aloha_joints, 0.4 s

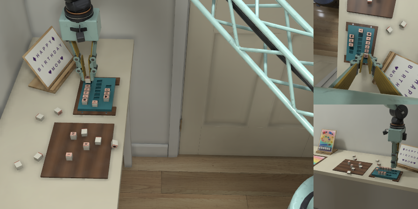R joints 49 64 73 1 44 41, 662 -712 71, -1 2 -100, 100 0 -1, 17. Torso joints 244. Base. Camera 406 424 1035, 1 -71 -70, -100 -2 1
[0.848, 1.110, 1.276, 0.011, 0.772, 0.718, 0.10, 0.244, 0.000, 0.000, 0.000]

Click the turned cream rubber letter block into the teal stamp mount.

[0.846, 1.123, 1.285, 0.005, 0.733, 0.718, 0.05, 0.244, 0.000, 0.000, 0.000]
